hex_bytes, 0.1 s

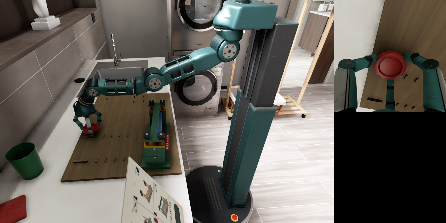R -399 631 799, 0 100 0, 99 0 -11, 68, tips 0 -42 152, 37 21 152, -38 22 152. Base. Camera 672, -1 56 83, 100 2 0

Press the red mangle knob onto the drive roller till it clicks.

7FF801786800800800A32800800800800800800800800800800800800
